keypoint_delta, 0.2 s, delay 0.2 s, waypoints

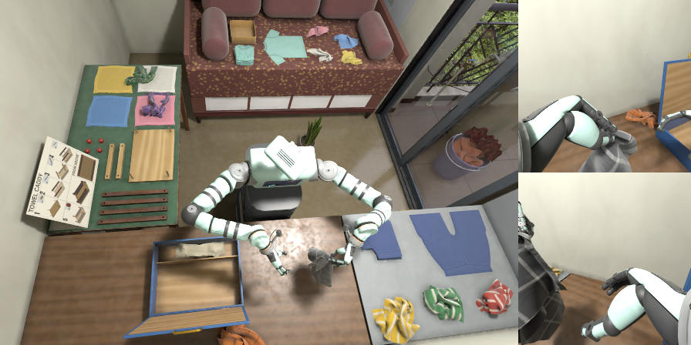R 240 1289 219, 68 73 5, 11 -2 -99, 60, tips 13 3 104, 18 76 105, 3 75 105. L 412 1196 218, -68 73 -7, -10 0 100, 0, tips 10 -32 104, 20 -37 104, 3 -42 105. Base. Camera 1580, 8 89 45, 100 -9 0

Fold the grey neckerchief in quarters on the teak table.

R503493497509492498503496498i500500499m500500500 L507483504494494500494494500t504483493i495508496m501506497 B500500500
